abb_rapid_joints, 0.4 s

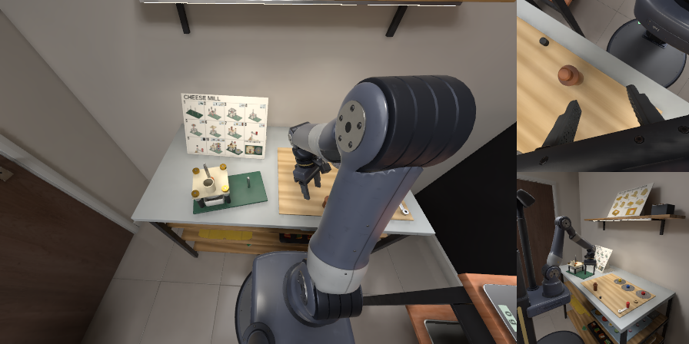R joints -5 24 102 -17 74 -35, 367 -35 134, -30 -31 -90, -74 67 1, 64. Torso joints 521. Base. Camera 16 156 680, 62 2 -78, 3 -100 0
MoveAbsJ [-5.2,24.2,102.4,-17.3,73.9,-35.1], vmax, fine, tool0;
g_MoveTo 64.3;
Set_torso [520.6];
Set_base [0.0,0.0,0.0];

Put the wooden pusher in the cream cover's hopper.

MoveAbsJ [2.7,24.7,106.4,-30.1,65.2,-50.1], vmax, fine, tool0;
Set_base [0.0,0.1,0.0];
